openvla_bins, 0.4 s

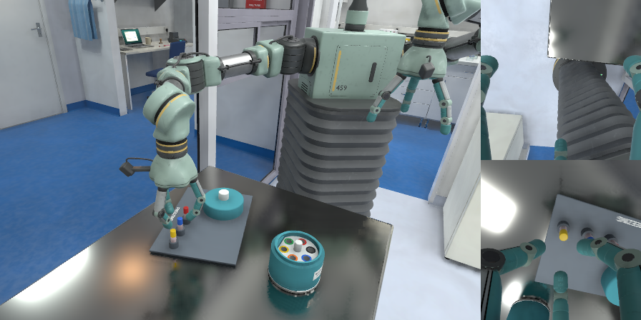R -140 119 679, -4 89 44, 39 -39 83, 41, tips 0 -28 147, 25 14 147, -25 14 146. L 371 -97 698, -5 89 45, -99 1 -13, 142, tips 0 82 147, 71 -41 147, -71 -41 147. Base. Camera 517, 5 -89 -45

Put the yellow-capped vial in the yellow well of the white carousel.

125 132 131 128 128 128 74 128 128 128 128 128 128 128 128 128 128 128 128 128 128 128 255 128 128 128 128 128 128 128 128 128 128 128 128
